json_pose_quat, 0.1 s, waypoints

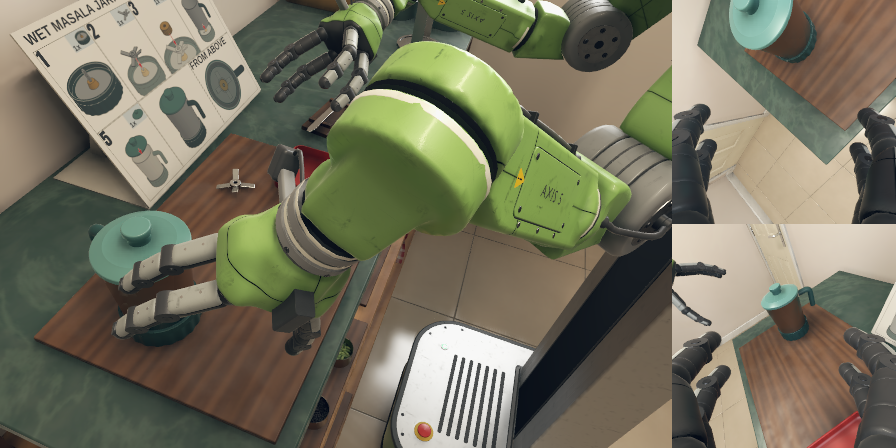R 491 121 233, 27 89 -36, 84 -40 -35, 111, tips 18 -64 147, 18 62 148, -18 62 148, -18 -62 148. L 413 475 216, 52 5 -85, -73 -50 -48, 126, tips 18 74 147, 18 -74 147, -18 -74 147, -18 74 147. Base. Camera 262 664 568, 20 -67 -71, -93 -35 7
{"right": {"position": [0.491, 0.121, 0.233], "rotation": [0.417, -0.746, -0.352, -0.381], "gripper": 0.111, "thumb": [0.018, -0.064, 0.147], "index": [0.018, 0.062, 0.148], "middle": [-0.018, 0.062, 0.148], "ring": [-0.018, -0.062, 0.148]}, "left": {"position": [0.413, 0.475, 0.216], "rotation": [0.158, -0.836, 0.476, -0.222], "gripper": 0.126, "thumb": [0.018, 0.074, 0.147], "index": [0.018, -0.074, 0.147], "middle": [-0.018, -0.074, 0.147], "ring": [-0.018, 0.074, 0.147]}, "base": [0.000, 0.000, 0.000]}

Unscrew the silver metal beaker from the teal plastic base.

{"right": {"position": [0.515, 0.202, 0.238], "rotation": [0.426, -0.706, -0.252, -0.507], "gripper": 0.117, "thumb": [0.018, -0.067, 0.147], "index": [0.018, 0.067, 0.146], "middle": [-0.018, 0.067, 0.146], "ring": [-0.018, -0.067, 0.146]}, "left": {"position": [0.478, 0.441, 0.251], "rotation": [0.257, -0.519, 0.815, -0.024]}}
